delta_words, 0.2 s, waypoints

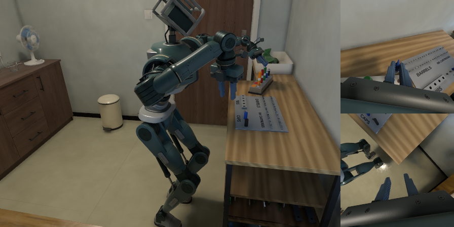R 199 375 870, 13 98 12, 70 0 -71, 36. L 608 486 1622, 53 62 -58, -74 -1 -68, 12. Base. Camera 1486, -2 45 89, 100 5 0

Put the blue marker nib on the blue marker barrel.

R right 0 L right 24 away 49 tipnear 9 ccw 5 tipright 9 close 12 B500500500
